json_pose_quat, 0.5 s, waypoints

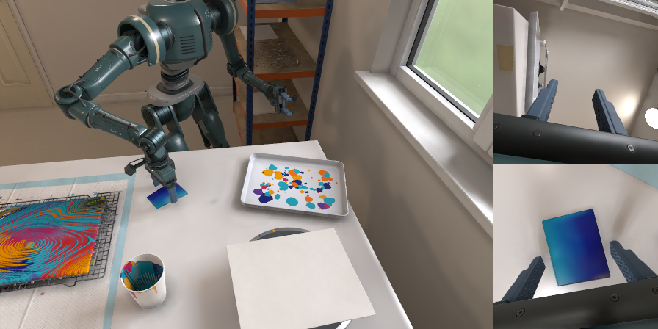R 384 -474 872, 0 1 -100, -98 18 1, 93. L 488 118 945, 75 -62 23, -22 10 97, 51. Camera 1032 -900 1634, -45 60 -66, 80 60 1
{"right": {"position": [0.384, -0.474, 0.872], "rotation": [0.002, -0.640, 0.769, 0.005], "gripper": 0.093}, "left": {"position": [0.488, 0.118, 0.945], "rotation": [0.700, 0.568, 0.248, 0.356], "gripper": 0.051}}

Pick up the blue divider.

{"right": {"position": [0.383, -0.477, 0.860], "rotation": [0.000, -0.638, 0.770, 0.002]}}
